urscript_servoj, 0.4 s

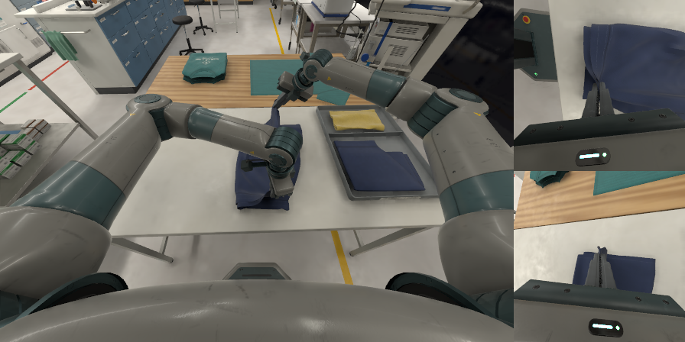R joints 82 30 -83 82 -104 57 59, 809 -90 961, 44 38 -81, -1 -91 -43, 3. L joints 79 7 -93 122 -106 94 -143, 413 -59 880, 10 0 -100, 97 23 9, 4. Torso joints 699. Base. Head 0 54. Camera 129 -1 1414, 58 0 -82, 0 -100 0
servoj([1.4397, 0.5298, -1.4537, 1.4289, -1.8173, 0.9939, 1.0348]) # right
rq_move(250) # right
servoj([1.3867, 0.1289, -1.6202, 2.1208, -1.8576, 1.6454, -2.4925]) # left
rq_move(248) # left
set_torso([0.699])
set_base([0.000, 0.000, 0.0000])
set_head([-0.0003, 0.9509])

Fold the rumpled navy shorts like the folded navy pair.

servoj([1.3341, 0.6288, -1.4218, 1.4093, -1.7303, 0.8548, 0.8891]) # right
rq_move(255) # right
servoj([1.3683, 0.0865, -1.6543, 2.0657, -1.8886, 1.6164, -2.5833]) # left
rq_move(244) # left
set_torso([0.700])
